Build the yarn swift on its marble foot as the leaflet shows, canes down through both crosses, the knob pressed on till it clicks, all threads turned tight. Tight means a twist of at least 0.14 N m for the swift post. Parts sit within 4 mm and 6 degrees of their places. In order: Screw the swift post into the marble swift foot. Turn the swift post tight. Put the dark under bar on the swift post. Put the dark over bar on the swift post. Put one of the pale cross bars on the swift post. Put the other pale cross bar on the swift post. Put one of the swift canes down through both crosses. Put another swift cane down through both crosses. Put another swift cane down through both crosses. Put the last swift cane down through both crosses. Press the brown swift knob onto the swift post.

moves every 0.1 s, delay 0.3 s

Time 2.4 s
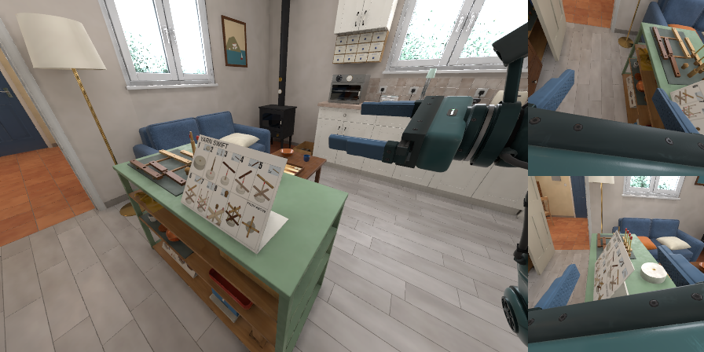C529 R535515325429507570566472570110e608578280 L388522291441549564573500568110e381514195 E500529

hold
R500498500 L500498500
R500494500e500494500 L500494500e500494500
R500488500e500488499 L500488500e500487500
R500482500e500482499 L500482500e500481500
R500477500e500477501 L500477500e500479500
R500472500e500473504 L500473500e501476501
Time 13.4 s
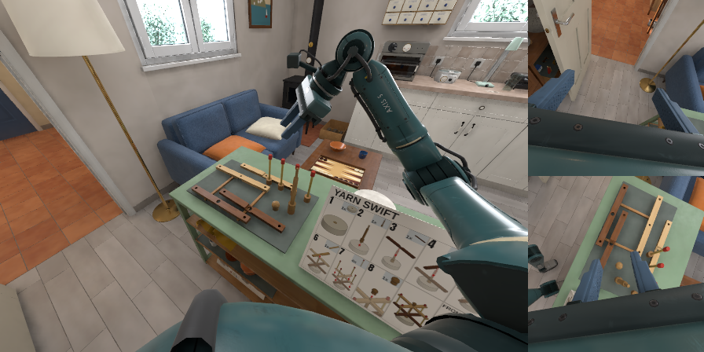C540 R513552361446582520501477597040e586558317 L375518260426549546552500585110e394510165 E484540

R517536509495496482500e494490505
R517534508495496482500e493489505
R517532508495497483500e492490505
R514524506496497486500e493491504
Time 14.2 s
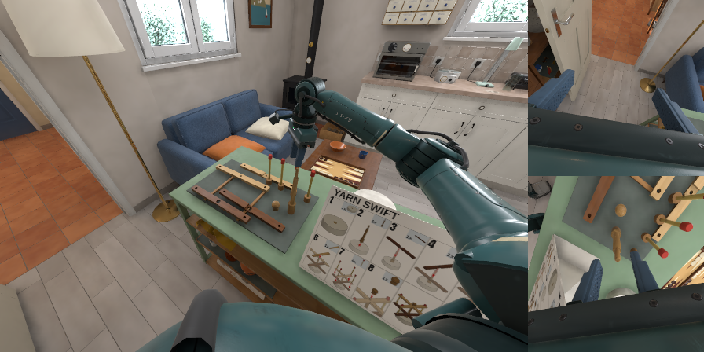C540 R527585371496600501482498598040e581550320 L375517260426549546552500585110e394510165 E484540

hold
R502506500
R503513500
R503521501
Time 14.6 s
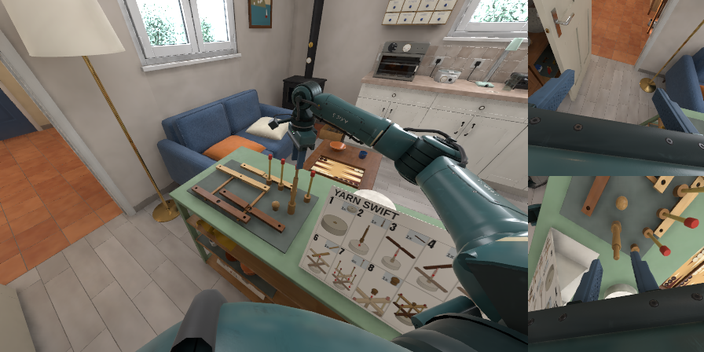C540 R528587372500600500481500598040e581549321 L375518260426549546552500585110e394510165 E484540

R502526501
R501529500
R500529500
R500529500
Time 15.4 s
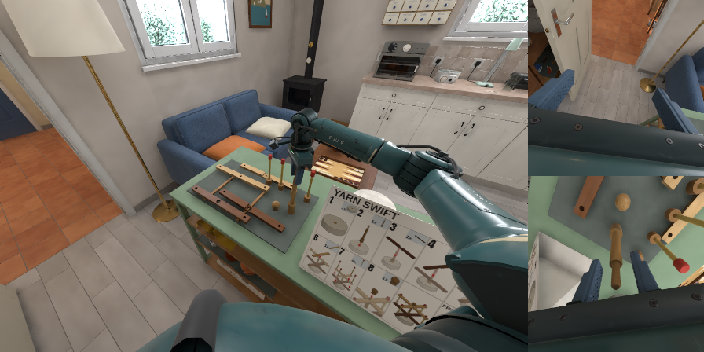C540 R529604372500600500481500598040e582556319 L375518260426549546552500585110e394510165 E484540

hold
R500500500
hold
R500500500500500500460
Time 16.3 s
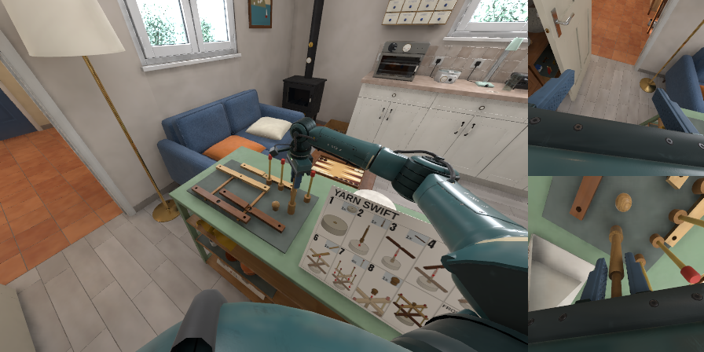C540 R529611372500600500481500598022e582559318 L375518260426549546552500585110e394510165 E484540

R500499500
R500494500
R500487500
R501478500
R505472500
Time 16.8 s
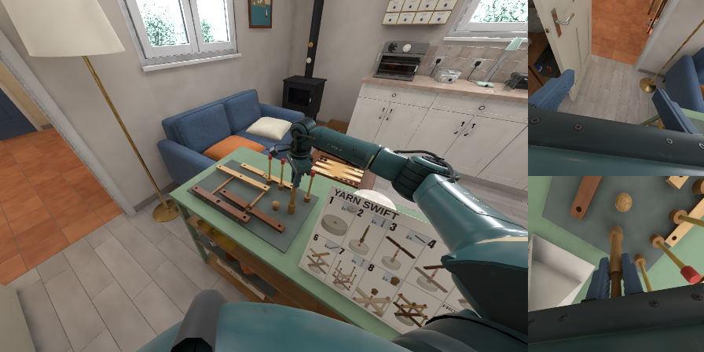C540 R529610372500600500481500598017e582559318 L375518260426549546552500585110e394510165 E484540

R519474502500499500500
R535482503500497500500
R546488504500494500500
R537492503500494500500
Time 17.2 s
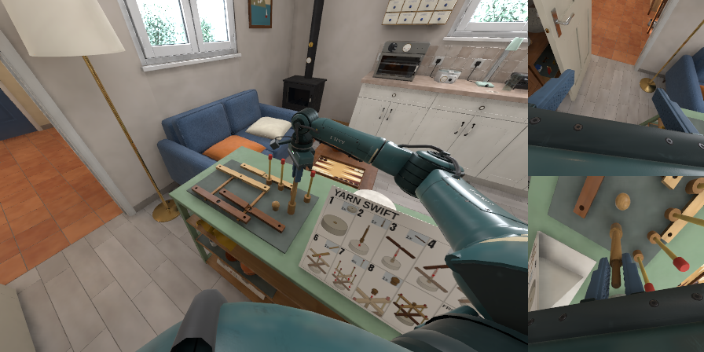C540 R530602372500600501481499598018e583556319 L375518260426549546552500585110e394510165 E484540

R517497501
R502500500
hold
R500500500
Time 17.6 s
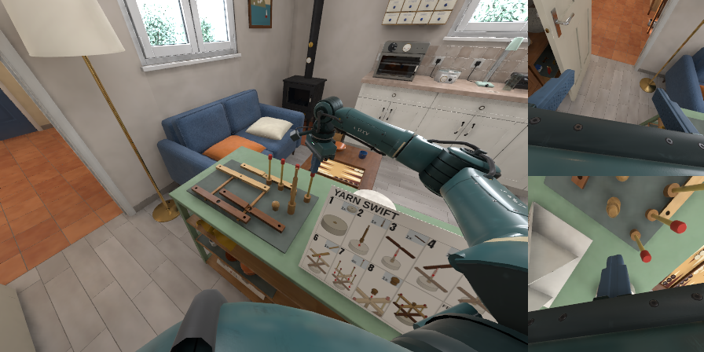C540 R545596373499600501475499597000e592552315 L375518260426549546552500585110e394510165 E484540

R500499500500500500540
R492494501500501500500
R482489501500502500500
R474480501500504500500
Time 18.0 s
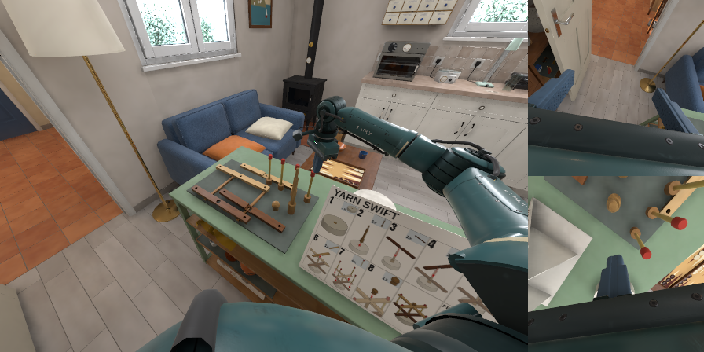C540 R546596373500600501474499597000e593552315 L375518260426549546552500585110e394510165 E484540

R471475499499506500500
R470481497
R473493495500502499500
R484499497
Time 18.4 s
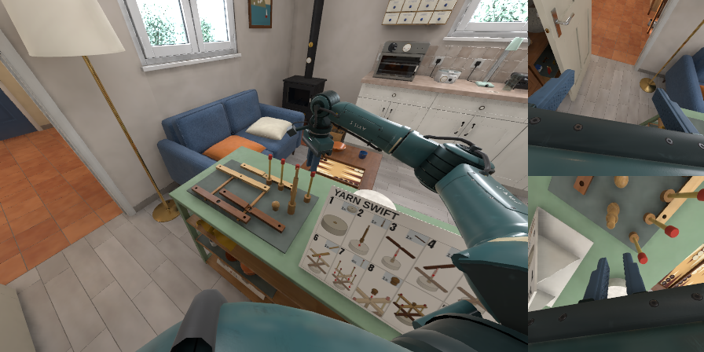C540 R540591374500600501477499597025e588551317 L375518260426549546552500585110e394510165 E484540

R494500498
hold
hold
R500506500
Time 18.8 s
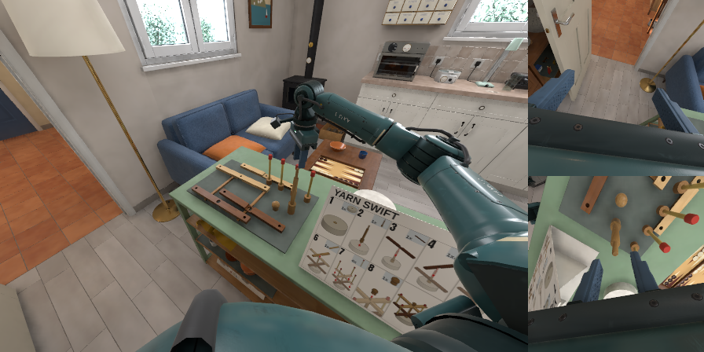C540 R529586372500600500481500598040e581549321 L375518260426549546552500585110e394510165 E484540

R500513500
R501521500
R500526500
R500530499
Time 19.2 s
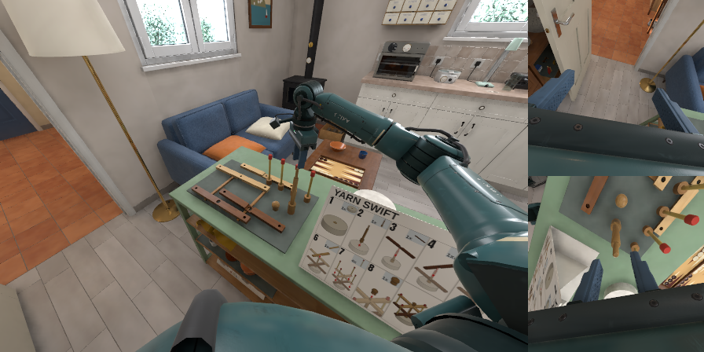C540 R529587372500600500481500598040e581549321 L375518260426549546552500585110e394510165 E484540

R500530500
R500529500
R500527500
R500520500
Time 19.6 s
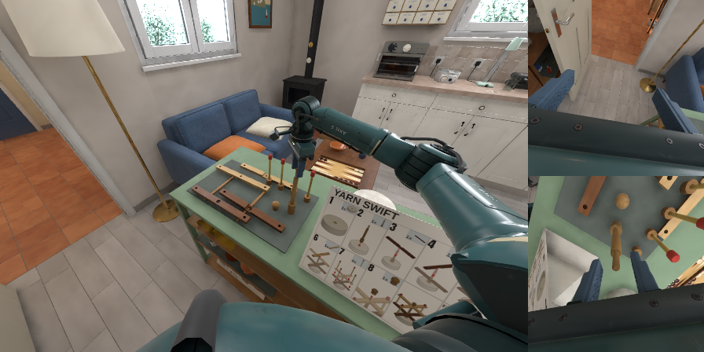C540 R529597372501600500481500598040e582554320 L375518260426549546552500585110e394510165 E484540

R500513500
hold
R500502500
hold
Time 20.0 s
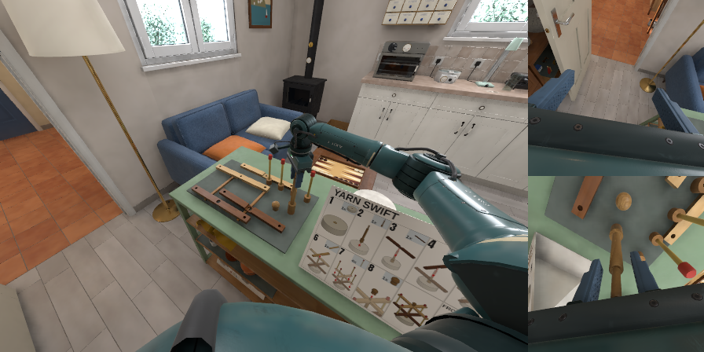C540 R529609372501600500481500598040e582558319 L375518260426549546552500585110e394510165 E484540

hold
R500500499500500500460
hold
R500500500
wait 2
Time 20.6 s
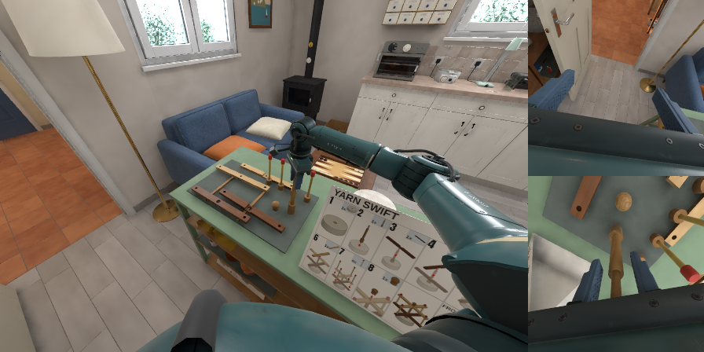C540 R529610372501600500481500598040e582559318 L375518260426549546552500585110e394510165 E484540

hold
hold
hold
R500494500
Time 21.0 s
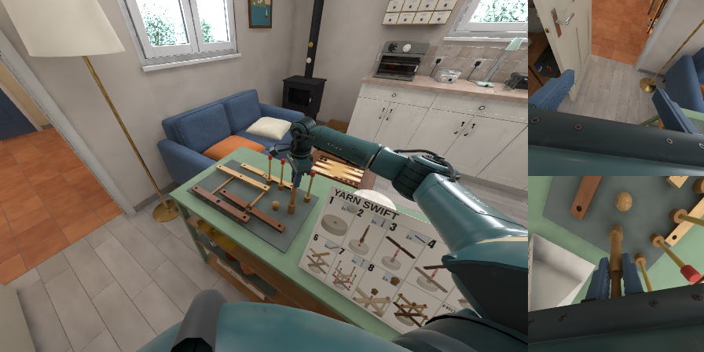C540 R529610372501600500481500598017e582559318 L375518260426549546552500585110e394510165 E484540

R500487500
R500477500
R503470500
R515472501500499500500
R529480502500497500500
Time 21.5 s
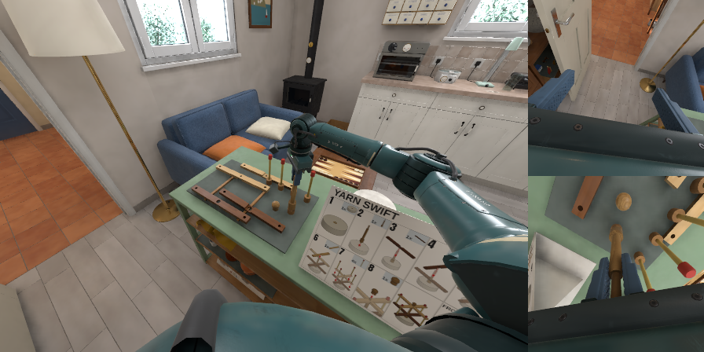C540 R529607372501600500481500598017e582558319 L375518260426549546552500585110e394510165 E484540

R542488502499494500500
R550492503500491500500
R553493504500488500500
R553493504499486500500
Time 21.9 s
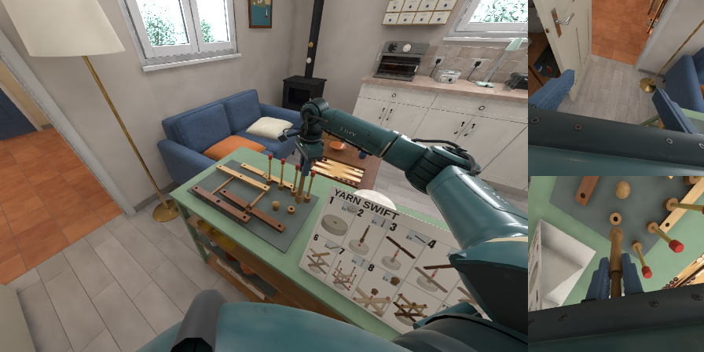C540 R537596372500600500478500598017e586553318 L375518260426549546552500585110e394510165 E484540

R554493505499485499500
R553494505500484499500
R553493505500483500500
R552493505500482500500
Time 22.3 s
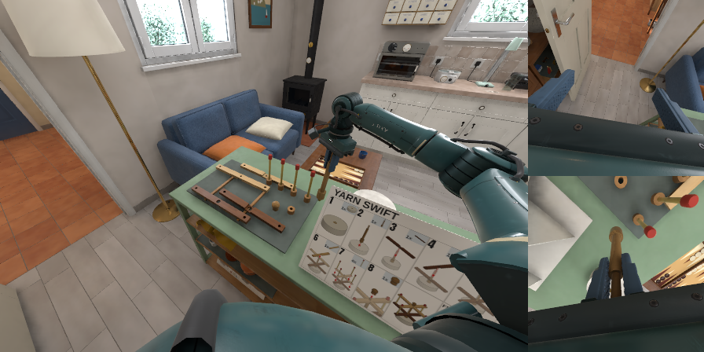C540 R560593374500600500461500592017e598550311 L375518260426549546552500585110e394510165 E484540

R553494505499482500500
R553495504499482499500
R552496503500483499500
R550499502500484500500
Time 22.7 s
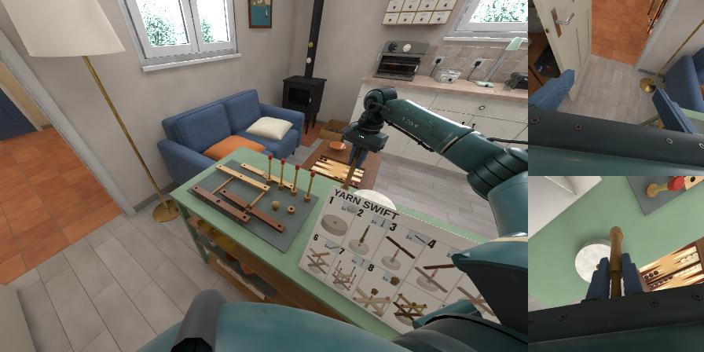C540 R583591376500600500439500579017e606547306 L375518260426549546552500585110e394510165 E484540

R547506500500486500500
R543512498500489499500
R531514496500493499500
R519513495
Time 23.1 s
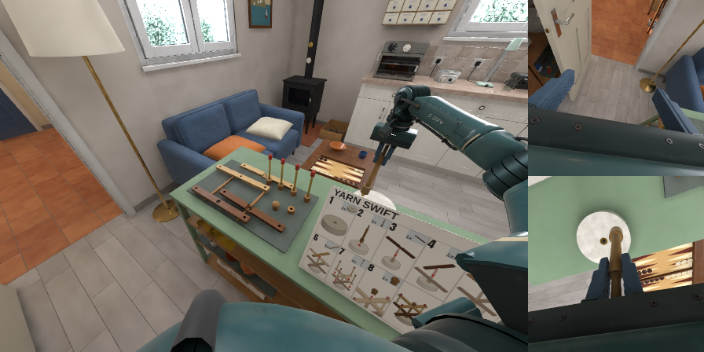C540 R602590377500600499423500564017e609545303 L375518260426549546552500585110e394510165 E484540

R509508496
hold
R499500500
hold
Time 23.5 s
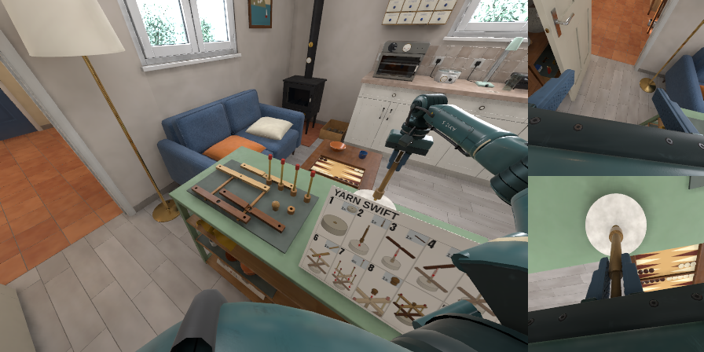C540 R616595375501600500417501555017e611546301 L375518260426549546552500585110e394510165 E484540

hold
hold
R499503501500500501500
R499506501
R500508501
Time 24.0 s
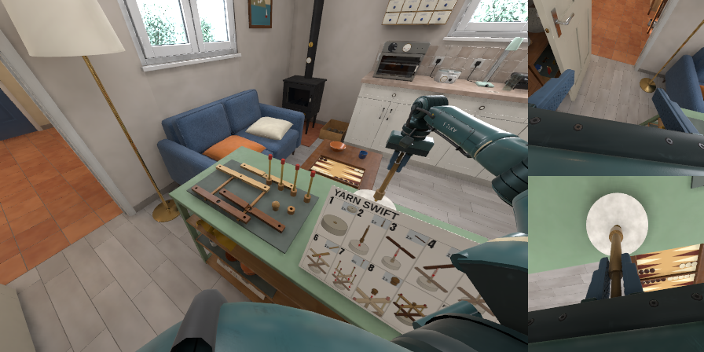C540 R617596375501600500417501555017e611546301 L375518260426549546552500585110e394510165 E484540

R500508500
R500508500
R500508500
R500508500
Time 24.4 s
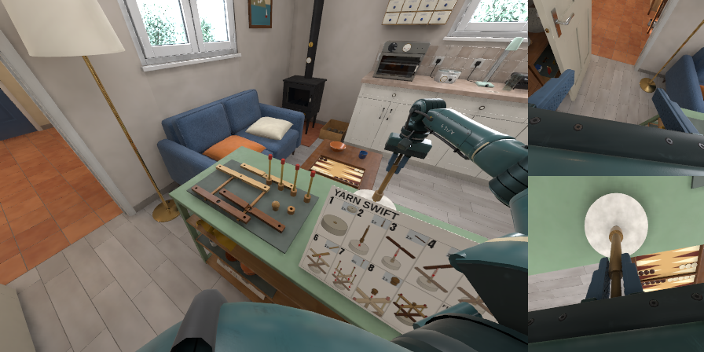C540 R616598376500600500417500555017e611547301 L375518260426549546552500585110e394510165 E484540

R500508500
R500509500
R500509499
hold
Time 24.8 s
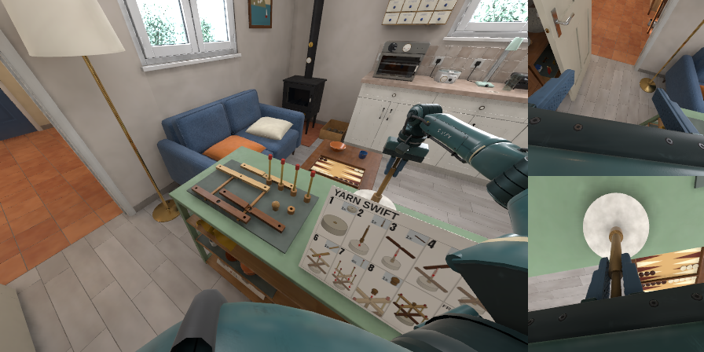C540 R616602376500600500417500555017e611548301 L375518260426549546552500585110e394510165 E484540

hold
hold
hold
R499504502500523500500
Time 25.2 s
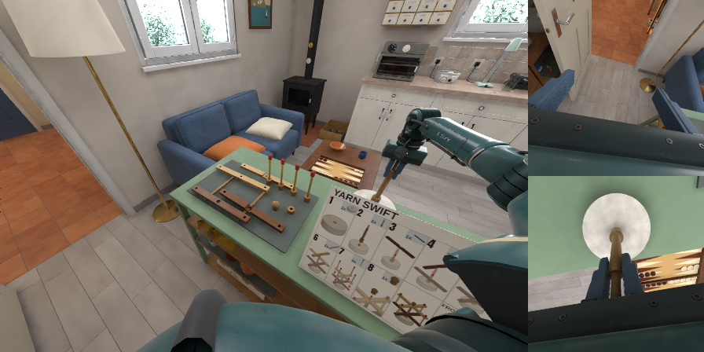C540 R617604375500600500417500555017e611549301 L375518260426549546552500585110e394510166 E484540

R499503502500546499500
R499503502500556499500
R499503502500556499500
R499503502500557499500
R499503502500557499500
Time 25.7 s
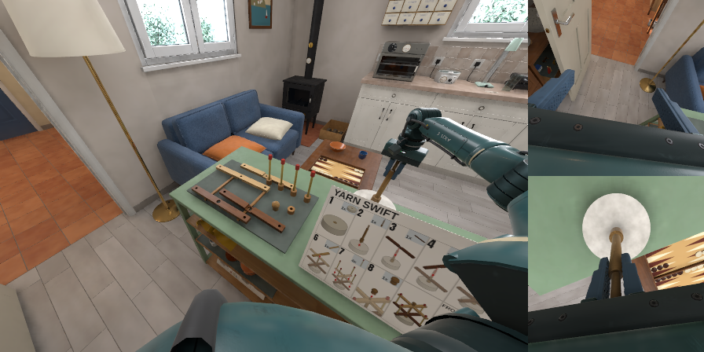C540 R617604375499600500439500579017e611549301 L375518260426549546552500585110e394510166 E484540

R499503502500557499500
R499503501500557499500
R499503501500557499500
R499503501500557499500
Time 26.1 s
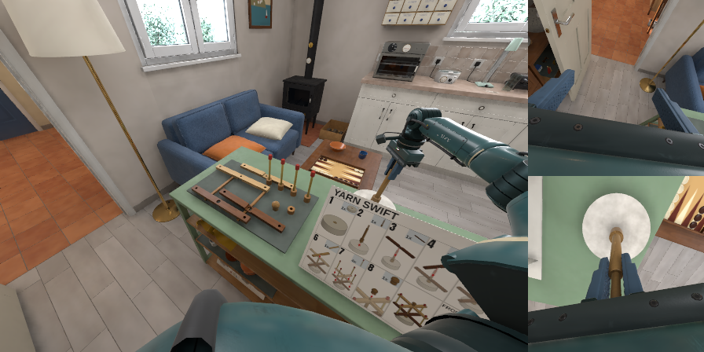C540 R617604375499600500516500599017e611549301 L375518260426549546552500585110e394510166 E484540

R499502501500557499500
R499502501500557499500
R499502501500557499500
R499502501500557499500
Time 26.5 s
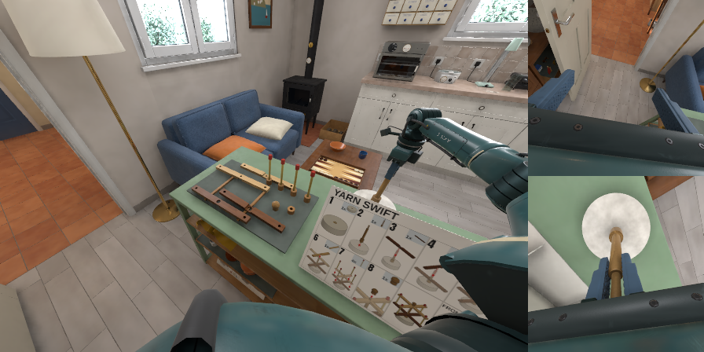C540 R617604375499600500584500554017e611550300 L375518260426549546552500585110e394510166 E484540

R499502501500557499500
R499502501500557499500
R499502501500557499500
R499502501500557499500
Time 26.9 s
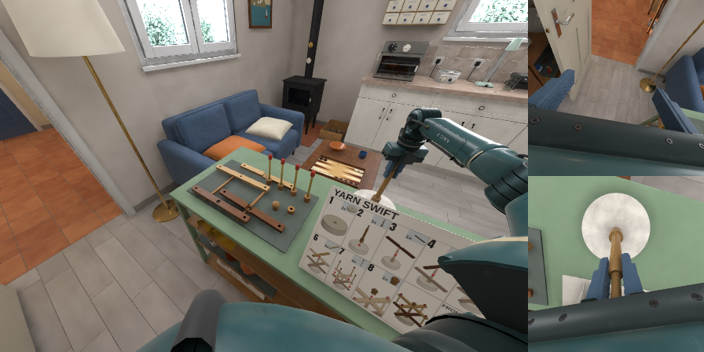C540 R617604375499600500597501475017e611551300 L375518260426549546552500585110e394510166 E484540

R499501501500557499500
R499501501500557499500
R499501502500558499500
R499501502500558499500e499497501
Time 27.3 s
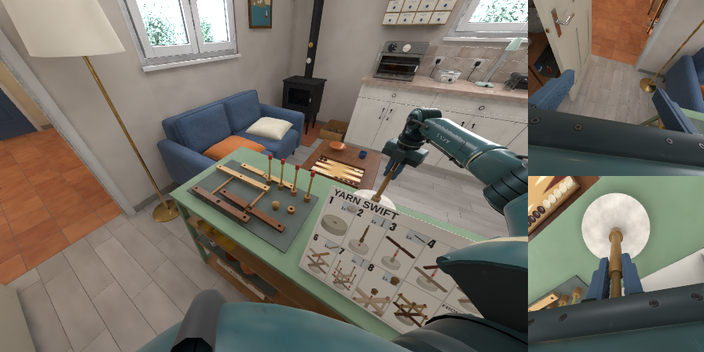C540 R617604375499600500547501412017e611551300 L375518260426549546552500585110e394510166 E484540

R499501502500557499500
R499501502500553499511
R499501502500534499500
R499501501500513499500
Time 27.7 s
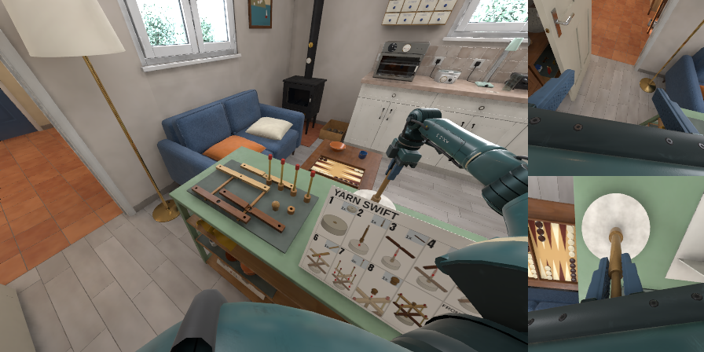C540 R617604375500600500466500406017e611551300 L375518260426549546552500585110e394510166 E484540

hold
R500499499500500500500
hold
hold
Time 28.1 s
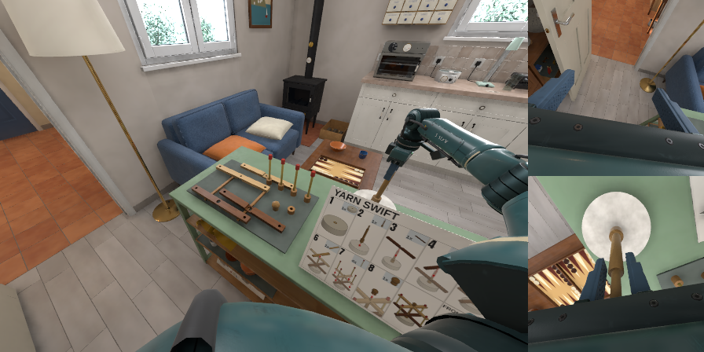C540 R616605376500600500424500434028e610551300 L375518260426549546552500585110e394510165 E484540

hold
R501500500500478500500
R501500500499456500500
R500500500499448500500
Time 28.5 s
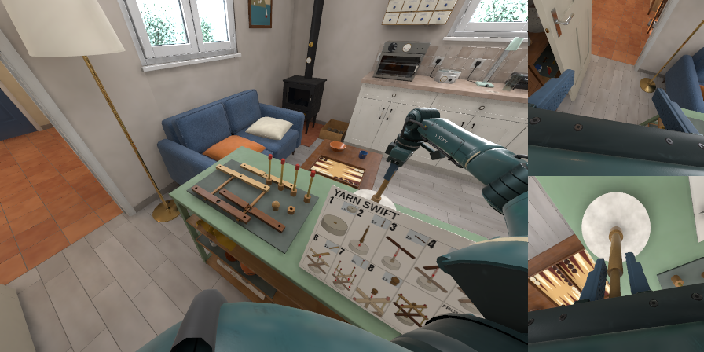C540 R616604376500600500424500435028e611551300 L375518260426549546552500585110e394510165 E484540

R499500500500447501500
R500500500500447501500
R501500500500447500500
R500500500500446500500
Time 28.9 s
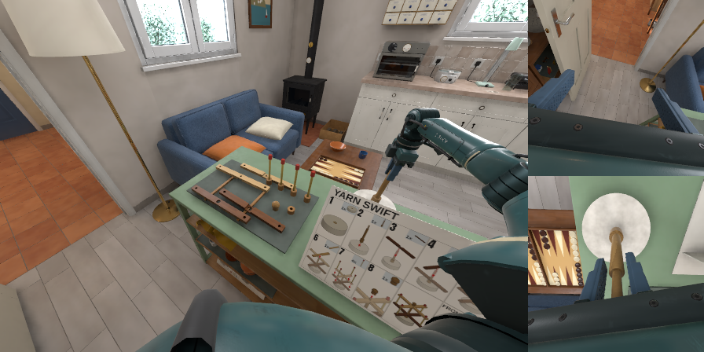C540 R616604376500600500475500403028e610551301 L375518260426549546552500585110e394510165 E484540

R500500500499446500500
R500500500499447500500
R500501500500447501500
R500501500500447501500
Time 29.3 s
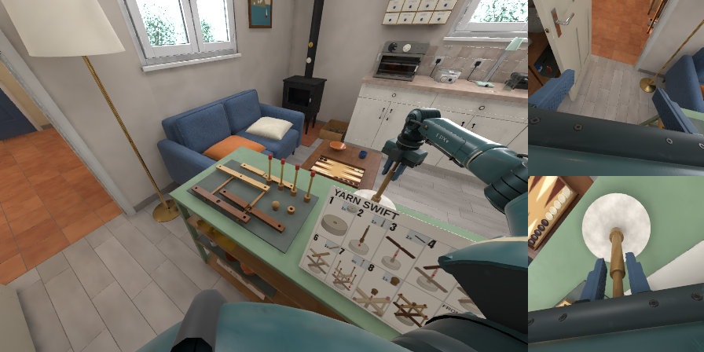C540 R616604375500600500551500414028e611550300 L375518260426549546552500585110e394510165 E484540

R500500500500446500500
R500500500500446500500
R501500500499447500500
R500500500499447500500
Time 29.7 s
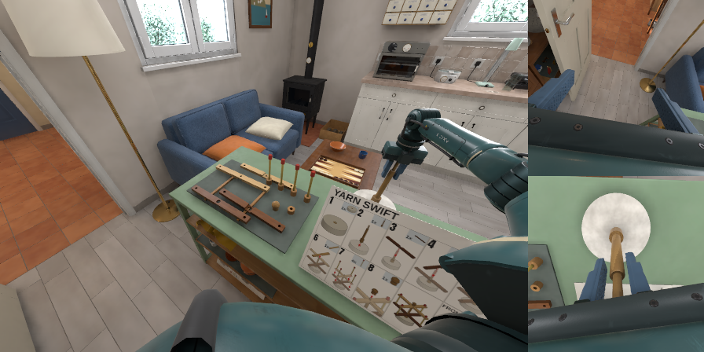C540 R616605376500600500597500475028e611550300 L375518260426549546552500585110e394510165 E484540

R500500501500446501500
R500500500500446501500
R500500500500447500500
R500500500500447500500
